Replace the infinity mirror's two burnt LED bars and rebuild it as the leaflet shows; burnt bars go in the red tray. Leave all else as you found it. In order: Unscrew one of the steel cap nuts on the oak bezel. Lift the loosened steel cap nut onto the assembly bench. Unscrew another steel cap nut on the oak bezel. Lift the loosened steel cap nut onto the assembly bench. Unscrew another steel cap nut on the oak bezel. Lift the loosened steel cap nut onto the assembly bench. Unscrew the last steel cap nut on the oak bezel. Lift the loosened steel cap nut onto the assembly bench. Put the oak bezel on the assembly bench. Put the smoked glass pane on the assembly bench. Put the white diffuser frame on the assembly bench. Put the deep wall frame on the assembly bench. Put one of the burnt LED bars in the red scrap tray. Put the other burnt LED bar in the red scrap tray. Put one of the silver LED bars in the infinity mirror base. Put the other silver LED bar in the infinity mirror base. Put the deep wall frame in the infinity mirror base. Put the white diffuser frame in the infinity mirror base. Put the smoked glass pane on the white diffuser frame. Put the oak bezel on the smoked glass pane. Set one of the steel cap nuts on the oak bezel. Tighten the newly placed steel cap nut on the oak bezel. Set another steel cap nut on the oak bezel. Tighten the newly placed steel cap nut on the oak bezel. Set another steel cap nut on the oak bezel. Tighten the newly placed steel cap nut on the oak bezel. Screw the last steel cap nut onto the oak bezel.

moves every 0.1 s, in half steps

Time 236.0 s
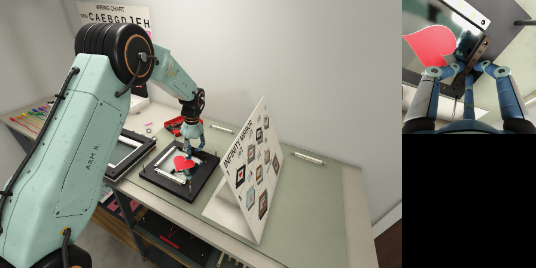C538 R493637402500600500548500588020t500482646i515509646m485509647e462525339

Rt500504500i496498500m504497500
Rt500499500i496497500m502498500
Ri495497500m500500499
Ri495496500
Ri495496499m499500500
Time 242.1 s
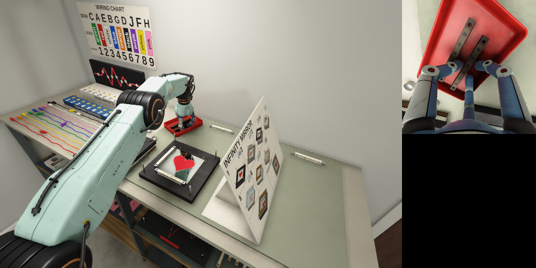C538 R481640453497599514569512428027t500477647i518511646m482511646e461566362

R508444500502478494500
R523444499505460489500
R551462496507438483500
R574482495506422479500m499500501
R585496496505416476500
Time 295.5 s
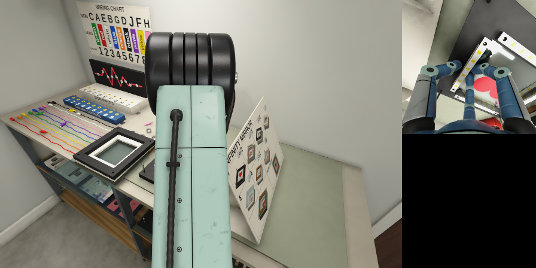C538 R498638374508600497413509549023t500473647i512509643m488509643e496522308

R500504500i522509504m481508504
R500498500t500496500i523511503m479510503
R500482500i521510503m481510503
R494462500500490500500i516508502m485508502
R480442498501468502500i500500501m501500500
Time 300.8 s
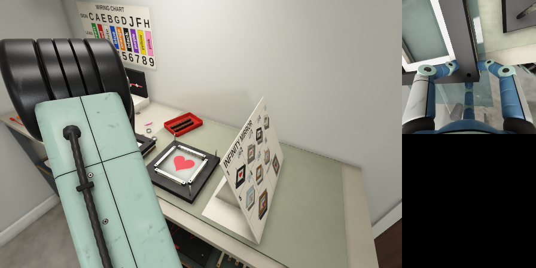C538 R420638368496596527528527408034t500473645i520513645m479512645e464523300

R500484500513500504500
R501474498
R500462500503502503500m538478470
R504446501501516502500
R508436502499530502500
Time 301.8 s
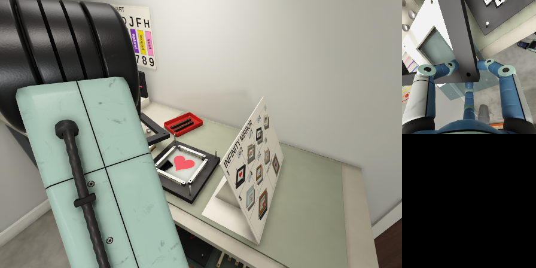C538 R426615369505596526487526404034t500472646i521512645m480512645e470514292

R526486505500544500500
R527492506501544498500
R527496508503542497500t500534480m537477471
R527498506505542497500
R527496506505542497500
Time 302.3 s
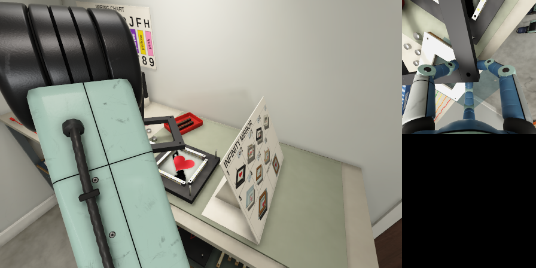C538 R433614370514597520450525417034t500472646i521512645m480512645e470516294

R527496506506544495500
R528498504504542495500
R529500507506542495500
R529504507506542493500
R532508505507542492500
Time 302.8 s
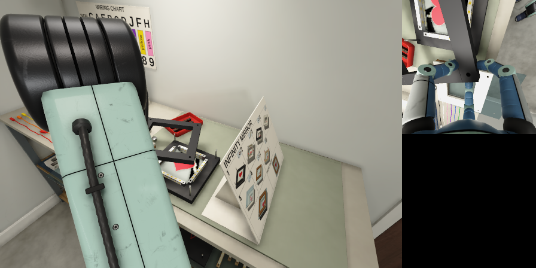C538 R442614372524596514422528444034t500472646i521512645m479512645e470518297

R532512505509542492500
R527518506509540492500
R518524503509534492500i461479469
R508532500506522493500
R502530501
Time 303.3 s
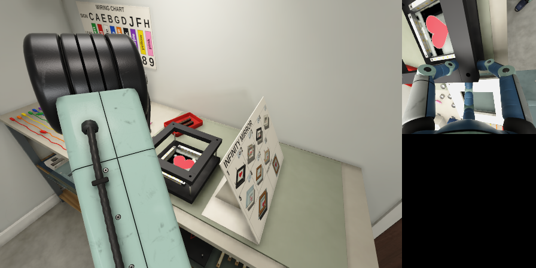C538 R448620373532594510409533474034t500472646i520512645m479512645e469522301

R500520500502500494500
hold
hold
hold
R501506498499500496500
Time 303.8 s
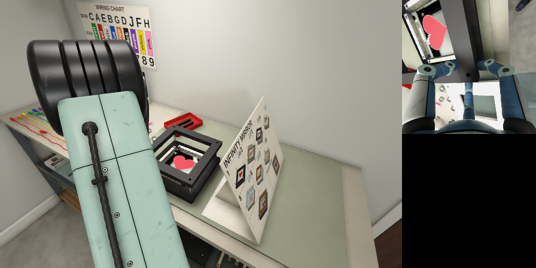C538 R448623373533594510410534474034t500472646i520512645m479512645e468524302

R499512496497500497500
R499510496
hold
Rt499535479i462478470
hold
hold
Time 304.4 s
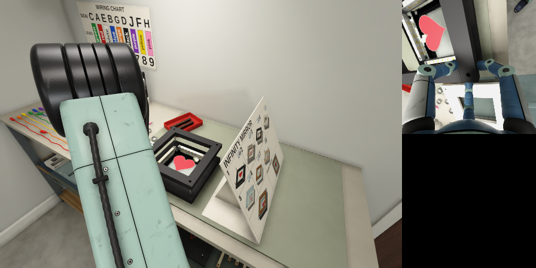C538 R448625372533594508410534473034t500472646i520512645m479512645e468525303

hold
R500498500
R500500500
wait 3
R500500500
R500504500
R500508500
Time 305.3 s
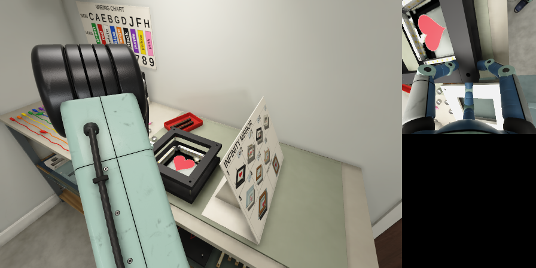C538 R448626372533594508410534473034t500472646i520512645m479512645e468525304

R500508500
R500504500
hold
Rt499535478i463478471
hold
R500500500
R500510500
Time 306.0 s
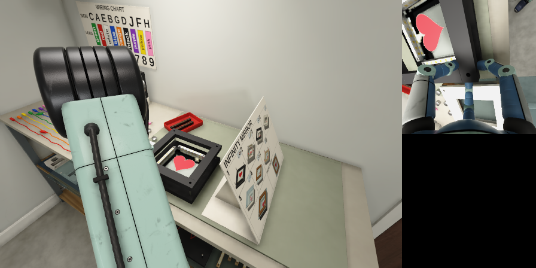C538 R448628373533594508410534473034t500472646i520512645m479512645e467526304

R500522500
R500528500
R499530498
R499530498
R500528500
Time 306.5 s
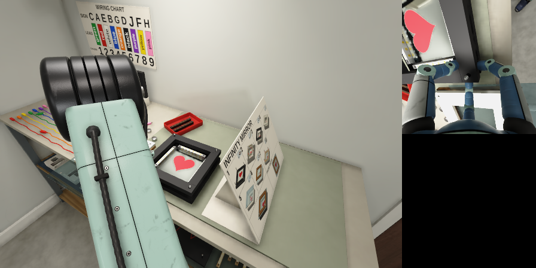C538 R448635372533594508410534473034t500473645i520513645m479512645e466529306

R502524501
R500516500
R501508498t499534479i463477472m537478472
R502504501t499535479i463478472m538477470
hold
hold
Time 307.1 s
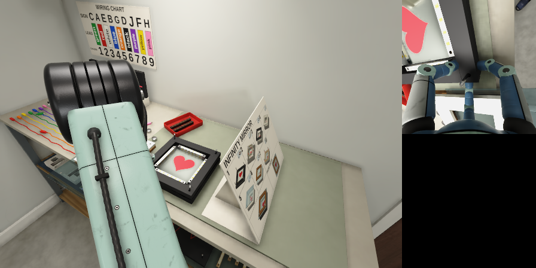C538 R448639372533594508410534473034t500473645i520513645m479512645e465531308

R502502501500502500500t499519491i479487489m522487488
Rt500499500i499500500m501500500
Rt500498500i501501500m498501500
Rt500497500i503502500m497502500
Rt500494500i507504500m493504500
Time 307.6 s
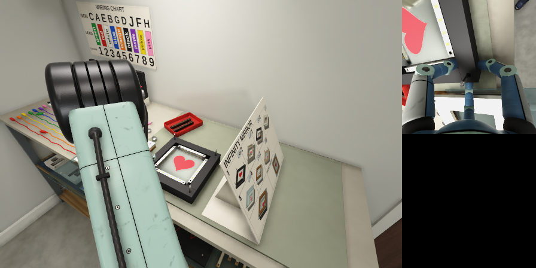C538 R448639372532594508409533474040t500469646i523514645m477514645e465531308

Rt500493501i509504501m492504501
Ri507503501
R500494500t500493501i509505501m491505501
R500476500t500488500i512507500m488507500
R500456500t500488500
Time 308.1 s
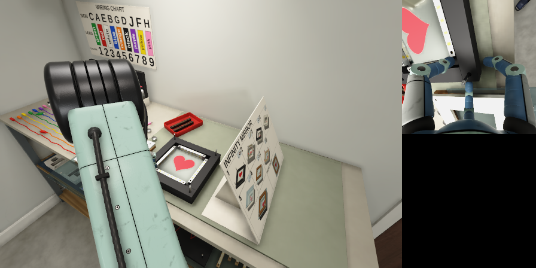C538 R448637373533594508410534474066t500459647i536521647m465521647e466530307

R500442500
R498436499498498499500t500497500
R496434501493486502500
R487442500488468505500
R465462500479444506500t500501500
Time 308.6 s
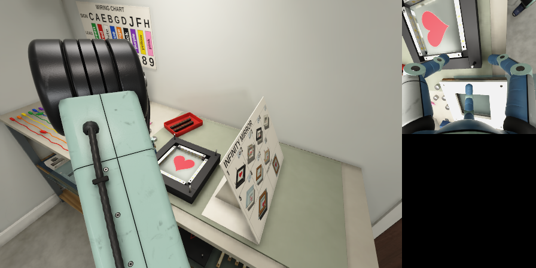C538 R447621372530595508413531462081t500451647i542524646m459524646e469523302

R442488499472424509500
R433510501472416510500
R434520504476416512500
R435526502478414512500
R435532500479412515500
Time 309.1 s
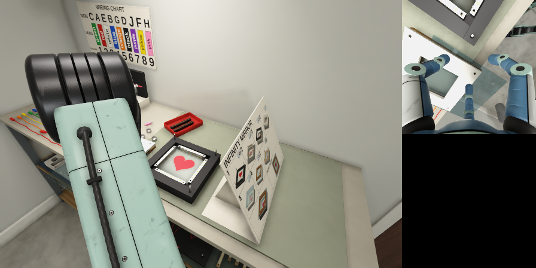C538 R429622372517599503465508407081t500451647i542524646m458524646e463528305

R444540500483414516500
R456546500487420515500
R475546499492438512500
R489538501495460509500
R498520501
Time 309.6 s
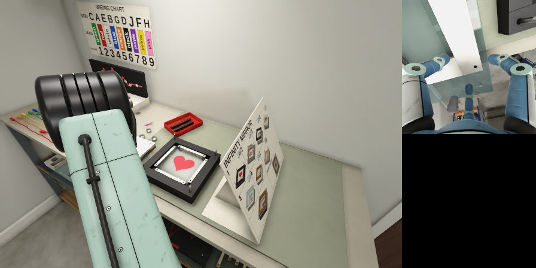C538 R419634372505600499527497404081t500451647i542524646m458524646e460535308

R500506500499496502500
hold
hold
R499512502
R498524506
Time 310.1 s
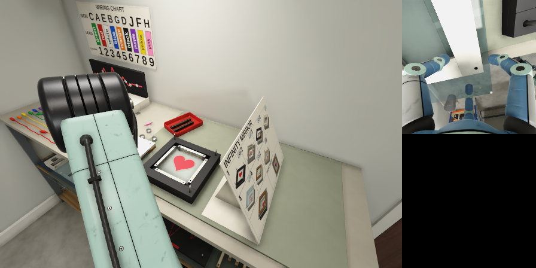C538 R418635372504600499529497404081t500451647i542524646m458524646e460536309

R499530504
R499526502
R500516500
hold
Rm499500501
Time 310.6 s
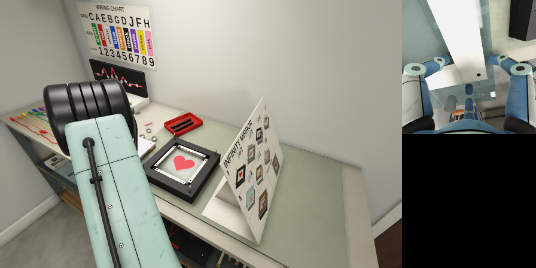C538 R418640373504600498529497404081t500451647i542524646m458524646e459539310

hold
Rt500505500i496497501m504497501
hold
Rt500505500i496497500
Rt500505500i495498500m504498500
Rt500505500i495498500m505498500
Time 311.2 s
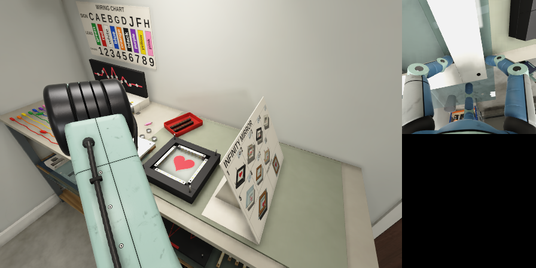C538 R418640373504600498529497404070t500458647i537521647m461523647e459539310

Rt500500499i496498500
Rt500499500i496497500m504497500
Ri500499500m504497500
Rm504497500
Ri501500500m504498500
Rm504498500
Rt500501500i498499500m501499500
Rt500516496i481489494m519489494
Rt500530490i464480483m535480483
Rt500538483i456474472m544475472
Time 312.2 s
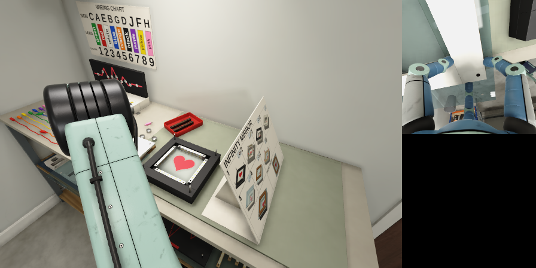C538 R418640373504600498529497404060t500461646i532519646m468519646e459539310

Ri457475473m543475473
Ri458475473
hold
Rt500536485
hold
R500496500502498501500
R500490500504498501500
R498476499
R498464501502504501500
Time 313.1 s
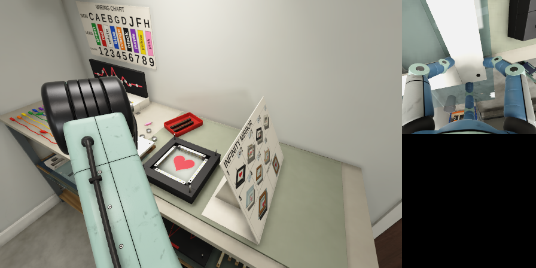C538 R418638373504600499530498405059t500461646i532519646m469519645e460537310

R498452506502518501500
R500446508504532501500m541474474
R500444513504540501500
R504446514504542501500
R514456510504542499500
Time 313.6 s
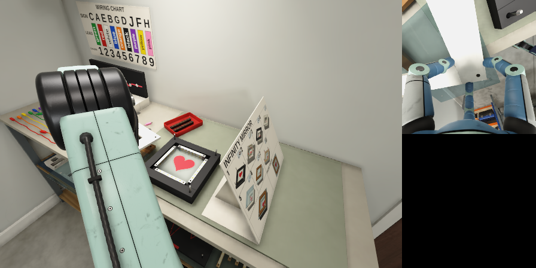C538 R418624375503600500501500400059t500461646i532519646m468519645e462533308

R523466507504542499500
R530474503502542501500
R535480500502542501500
R540484499504542501500
R540488497504542501500
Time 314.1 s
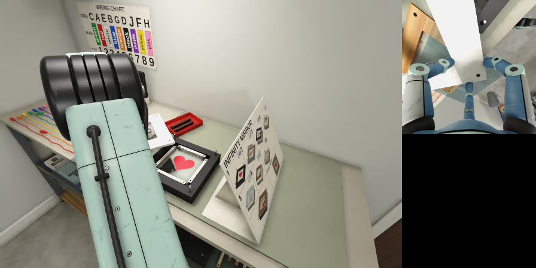C538 R427618376502600500462501408059t500461646i531519646m468519645e467528306

R540488497504542499500
R540490497502542499500
R540490497502542499500
R542492498502542499500
R544492498502542501500
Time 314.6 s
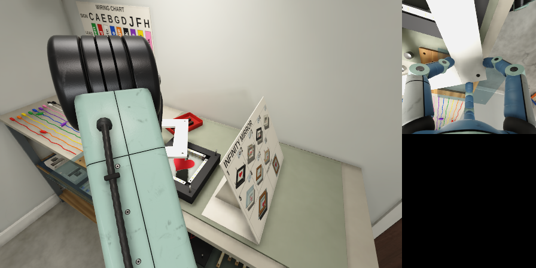C538 R438616375502600500429502430059t500461646i531519646m468519645e473522303

R547494495502542501500i459474474m541474474
R552496494502542499500
R554502495502542499500
R541512495502540499500
R528524498502534499500
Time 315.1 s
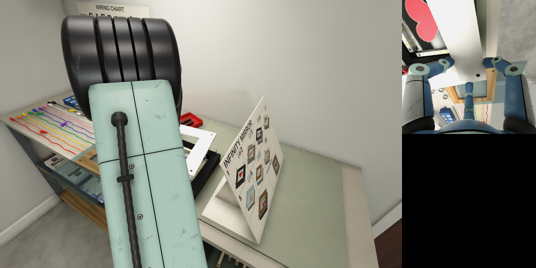C538 R451616374501600501407501463059t500461646i532519646m468519645e480518301

R513530500501520498500
R504532499
R501522498
R500506500501500496500
hold
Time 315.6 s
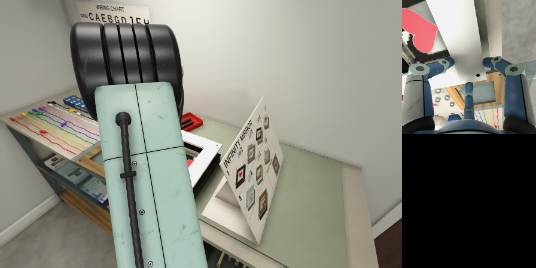C538 R453623374501600500404502472059t500461646i532519646m468519645e479520303

hold
R498504499500500500500
R498510499
R500508500500500500500
hold
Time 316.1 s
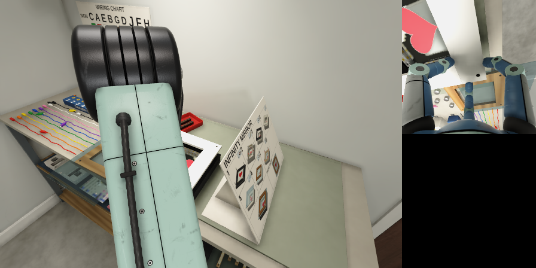C538 R452624374501600500404501472059t500461646i532519646m468519645e479520304

hold
hold
R501502498
R501506498
R501508498
R500508500
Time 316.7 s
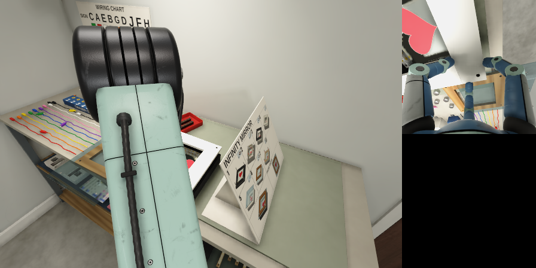C538 R452626374501600500404501472059t500461646i532519646m468519645e479521304

R500506500
hold
Rt500536484i460473474m540473474
hold
hold
R500508500
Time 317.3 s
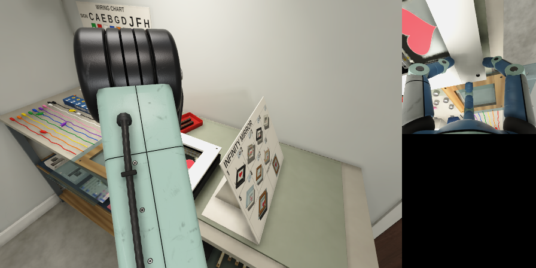C538 R452627374501600500404501472059t500461646i532518646m468518645e479521304

R500518500
R500524500
R500522500
R501518498
R501512498
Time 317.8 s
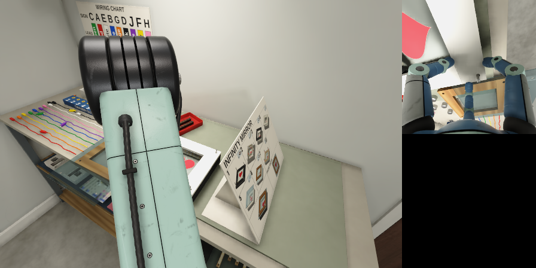C538 R452633374501600500404501472059t500461646i532518646m468518645e479523306

R500506500
hold
hold
hold
R500498500500502500500t500520494i477485491m523485491
Rt500501500i499500500m501500500
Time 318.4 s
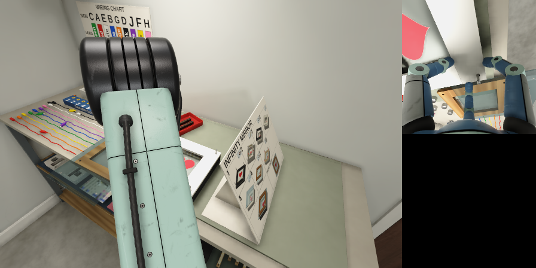C538 R452633374500600500404500473060t500460646i532518646m468519646e479524306

R500498500500502500500t500498500i502501500m498501500
Rt500497500i503502500m497502500
Rt500492500i508505500m492504500
Rt500491500i509505500m491505500
Rt500494500i506504500m493503500
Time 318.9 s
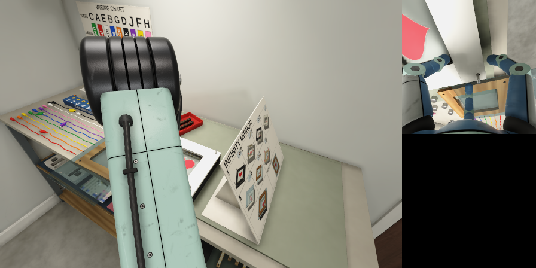C538 R452633374500600500404500473080t500450646i541524646m459524646e479523306

Rt500499500
R500492500t500511501i491495501m509495501
R500472500t500512501i490494501m511494501
R497452503t500512500i490494500m510494500
R490438505505502504500t500513500i489494500m510494500
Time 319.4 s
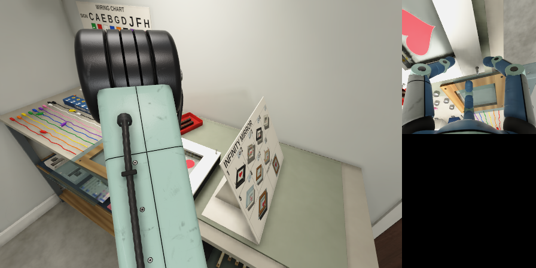C538 R452625374500600501404500474058t500463647i532519647m468518646e479521304

R467440507510508509500t500513500i489494500m510494500
R429456502517522522500t500512500i489494500m510494500
R399476495519536533500t500512500i489493500m511494500
R384490484517548541500t500506500i495497500m506497500
R386500477512556545500t500505500i495497500m505498500
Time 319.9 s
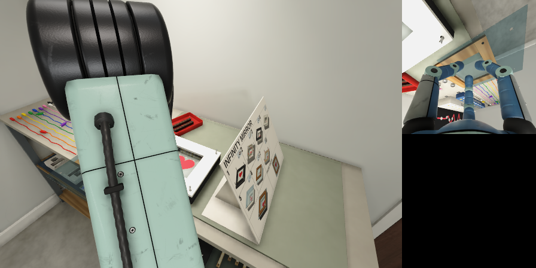C538 R428617373477596519403476503026t500480647i518511647m481511647e478515296

R393508473507562548500t500503499i496498499m503498499
R404510472502566549500t500508497i491494496m508495496
R418512476499566546500t500501500i499499500m502499500
R427514478497566545500t500498501
R435514481495568546500
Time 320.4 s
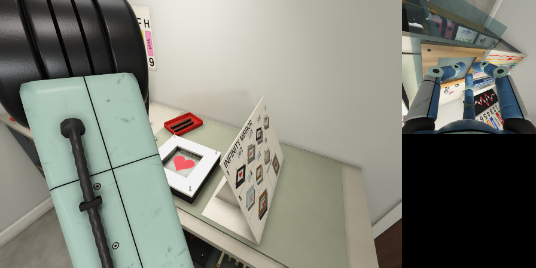C538 R404620367457581540440441554018t500483646i515508646m485509646e472513291

R444512484495568544500
R456510487494562540500
R459508490495556538500
R460508488496558541500
R464508489498564543500
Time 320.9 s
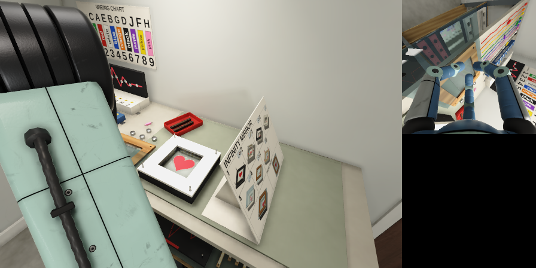C538 R393622365459567562504434575019t500482647i515509647m485509646e464515290

R468508488502566544500
R470508487503566547500
R473506484507566548500
R475504484511564549500
R477504481514562550500
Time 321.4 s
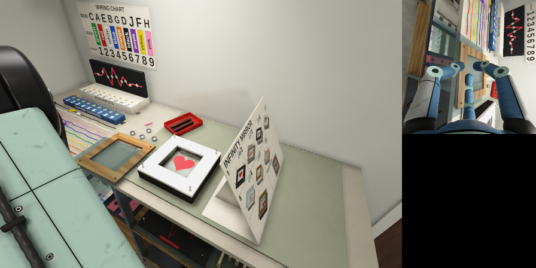C538 R386623362478549585572450548019t500482647i515509647m485509646e449523287

R475502478518560553500
R476504474522558552500
R477506470526556554500
R475512464530556555500
R475518459532554553500
